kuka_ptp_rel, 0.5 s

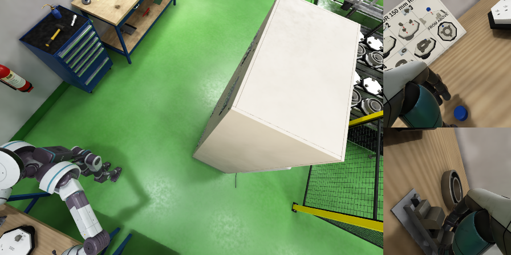R joints 31 37 -22 114 -8 -90 12, 652 -410 44, -2 -64 -77, 100 -4 0, 24, tips 21 36 153, 30 80 155, 6 81 154. L joints 117 64 -131 106 51 -27 52, 694 350 53, 3 -1 -100, -96 29 -3, 50, tips 22 -22 153, 30 -93 154, 6 -93 154. Torso joints 521. Base. Camera -265 916 1769, -33 -3 -95, -39 92 11

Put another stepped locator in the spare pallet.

R: PTP_REL {A1 4.08, A2 1.99, A3 0.83, A4 6.20, A5 6.92, A6 -3.03, A7 -6.91}
R: GRIP(9.1)
L: PTP_REL {A1 -0.33, A2 -0.09, A3 -0.04, A4 -0.17, A5 -0.10, A6 0.17, A7 0.10}
L: GRIP(50.3)
SET_torso({t1 1.2})
